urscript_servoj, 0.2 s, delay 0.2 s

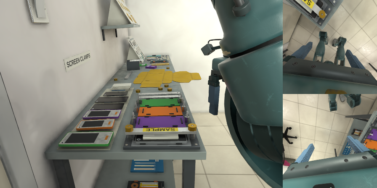R joints 150 53 -117 113 -50 99 -126, 343 -235 270, 0 0 -100, 0 100 0, 110. L joints 157 14 -130 129 -35 52 -111, 281 67 144, 0 0 -100, 0 -100 0, 110. Torso joints 298. Base. Camera -46 429 343, 89 -32 -34, -36 -93 -7
servoj([2.6194, 0.9238, -2.0479, 1.9667, -0.8795, 1.7247, -2.1945]) # right
rq_move(0) # right
servoj([2.7409, 0.2529, -2.2727, 2.2455, -0.6044, 0.9054, -1.9413]) # left
rq_move(0) # left
set_torso([0.298])
set_base([0.000, 0.000, 0.0000])

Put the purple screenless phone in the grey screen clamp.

set_base([0.025, -0.033, 0.0757])
